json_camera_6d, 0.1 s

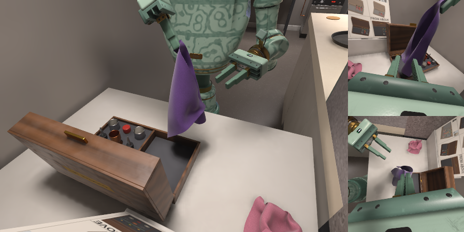R 5 -185 505, 47 86 20, -27 36 -90, 2. L 149 -103 583, -79 58 -20, -55 -51 66, 32. Base. Camera 584, -5 -77 -64
{"right": {"position": [0.005, -0.185, 0.505], "rotation": [0.840, -0.370, -0.398, -0.267, 0.356, -0.896], "gripper": 0.002}, "left": {"position": [0.149, -0.103, 0.583], "rotation": [-0.285, -0.629, -0.723, -0.548, -0.512, 0.661], "gripper": 0.032}, "base": [0.000, 0.000, 0.000]}

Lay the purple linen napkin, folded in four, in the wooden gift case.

{"right": {"position": [0.005, -0.184, 0.505], "rotation": [0.840, -0.371, -0.397, -0.267, 0.355, -0.896], "gripper": 0.000}, "left": {"position": [0.129, -0.112, 0.573], "rotation": [-0.244, -0.625, -0.741, -0.646, -0.465, 0.605], "gripper": 0.032}, "base": [0.000, 0.000, 0.000]}
